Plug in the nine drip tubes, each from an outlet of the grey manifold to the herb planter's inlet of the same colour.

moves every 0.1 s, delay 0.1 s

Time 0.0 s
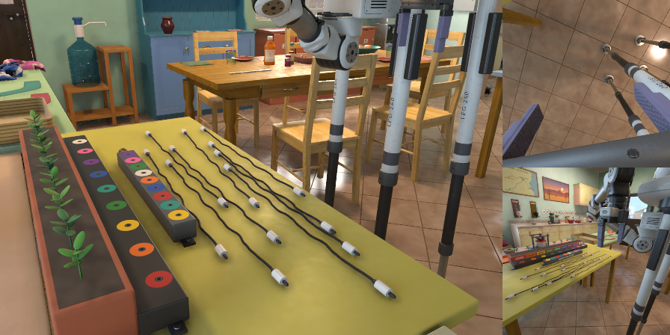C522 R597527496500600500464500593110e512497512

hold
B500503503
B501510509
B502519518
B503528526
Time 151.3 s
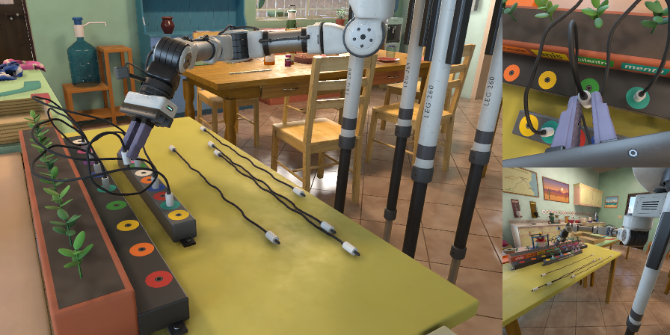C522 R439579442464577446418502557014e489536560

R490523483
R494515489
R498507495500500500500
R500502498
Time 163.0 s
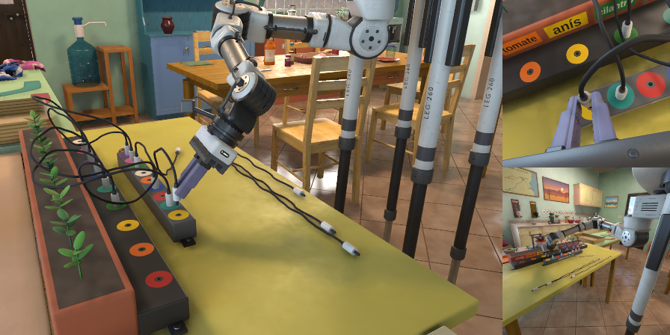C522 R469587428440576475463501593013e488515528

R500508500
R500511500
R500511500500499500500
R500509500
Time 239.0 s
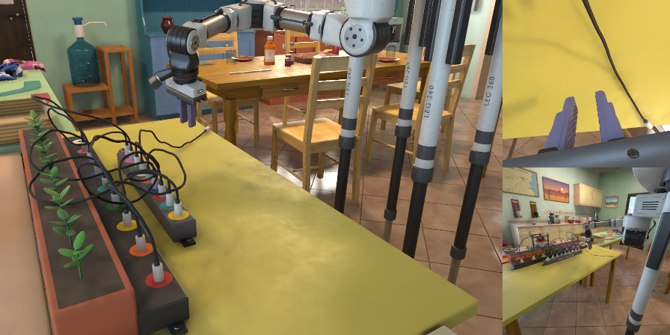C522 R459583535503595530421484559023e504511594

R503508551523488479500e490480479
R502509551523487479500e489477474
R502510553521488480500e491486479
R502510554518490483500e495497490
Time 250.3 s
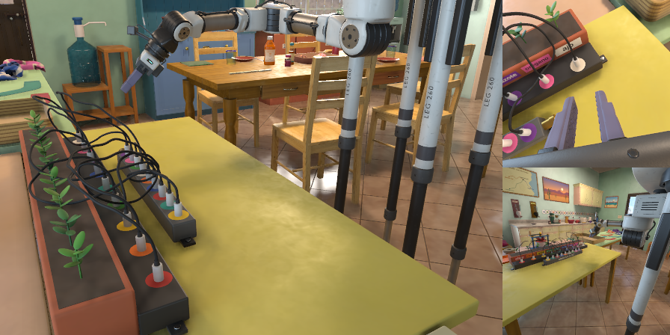C522 R414560547433573485478501598023e524514615

R530472514e529482516
R525477512e524487512
R517485508e517492508
R510492504e510494504
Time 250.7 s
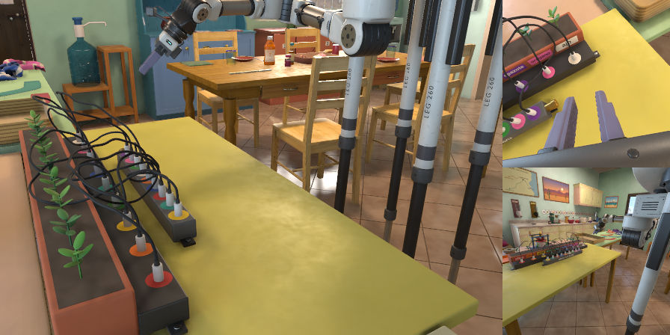C522 R425549553433573485478501598023e535508621

Re503498501
R500499500
hold
hold
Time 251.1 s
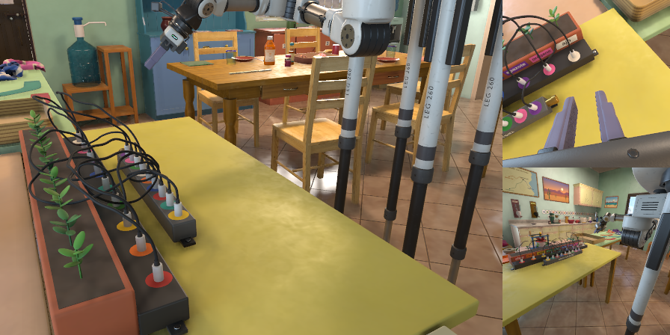C522 R427547554433573485478500598023e536507621

R500500500
hold
hold
hold
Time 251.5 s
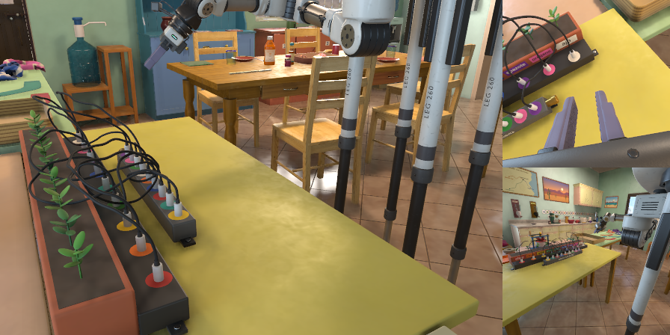C522 R427547554433573485478501598023e536507621

hold
hold
hold
hold
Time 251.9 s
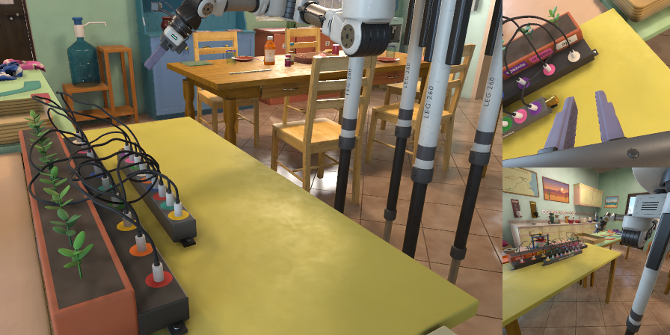C522 R427547554433573485478501598023e536507621

done
